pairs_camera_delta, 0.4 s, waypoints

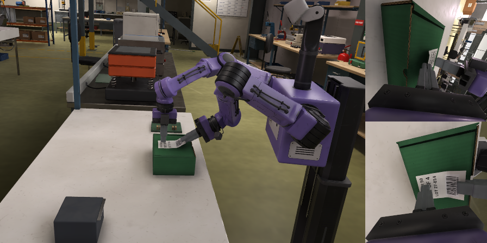R -79 69 1344, -7 94 33, 99 4 10, 0. L 7 76 1351, -88 47 9, -47 -82 -33, 0. Base. Camera 626, 7 -94 -33

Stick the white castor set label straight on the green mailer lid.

R: position x=+1 y=+17 z=+2 rotation rx=-0.2 ry=-0.1 rz=+0.1 | L: position x=+0 y=-1 z=+1 rotation rx=+0.2 ry=+0.7 rz=-0.3 grip=-1 | base forward=+0 left=+0 turn_left=+0.0
